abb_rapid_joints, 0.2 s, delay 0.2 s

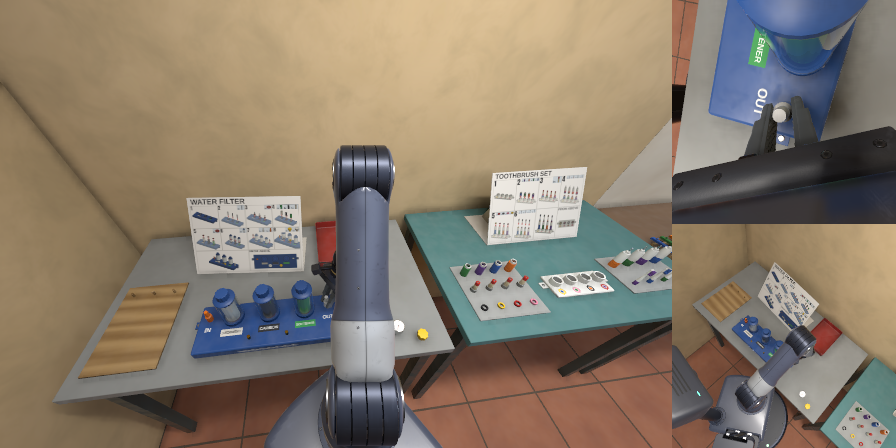R joints 39 49 104 27 46 -148, 359 -145 60, 1 41 -91, 100 -4 -1, 19. Torso joints 586. Base. Camera 6 100 791, 58 -46 -67, -63 -78 0
MoveAbsJ [38.6,48.5,104.3,27.0,46.0,-148.4], vmax, fine, tool0;
g_MoveTo 18.9;
Set_torso [586.0];
Set_base [0.0,0.0,0.0];

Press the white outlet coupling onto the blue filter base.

MoveAbsJ [38.6,50.2,104.1,27.7,44.6,-149.5], vmax, fine, tool0;
g_MoveTo 0.3;
Set_base [0.0,-0.2,0.0];
